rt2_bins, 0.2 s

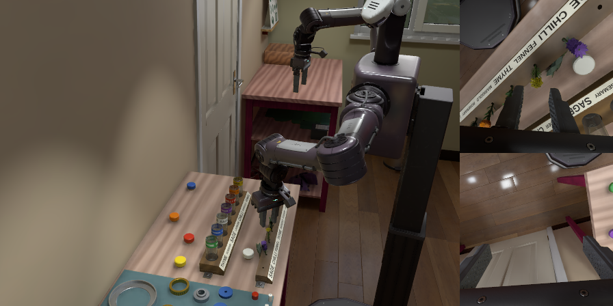R 397 -320 366, 0 0 -100, 0 100 0, 110. L 299 311 113, 8 -13 -99, 63 77 -5, 30. Base. Camera -45 1392 912, 36 -82 -44, -91 -41 1

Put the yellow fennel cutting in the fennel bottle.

0 128 128 128 128 128 128 0 127 127 127 128 128 128 185 128 128 128
